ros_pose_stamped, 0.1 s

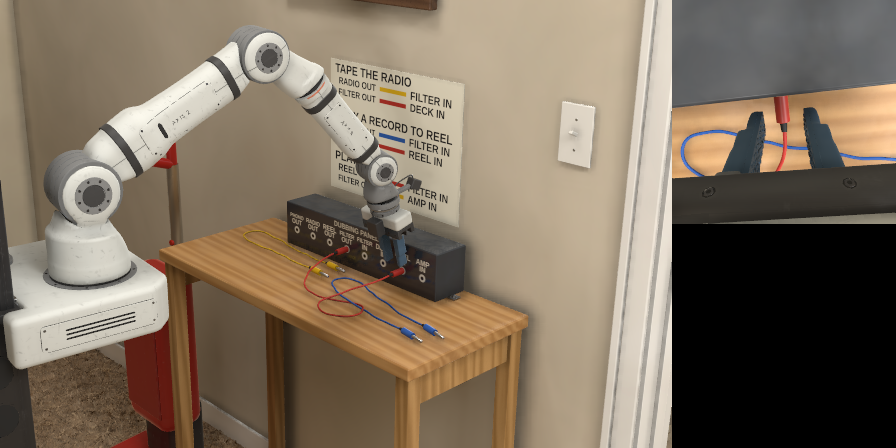R 732 -49 84, 26 2 -97, 8 -100 0, 32. Camera -571 -1616 879, 56 76 -33, 81 -59 0
pose: {position: {x: 0.7317, y: -0.0491, z: 0.0841}, orientation: {x: -0.990, y: -0.039, z: -0.132, w: 0.006}}
gripper: {position: 0.0321}

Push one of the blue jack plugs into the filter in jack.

pose: {position: {x: 0.7228, y: -0.0625, z: 0.1008}, orientation: {x: -0.991, y: 0.018, z: -0.131, w: -0.002}}
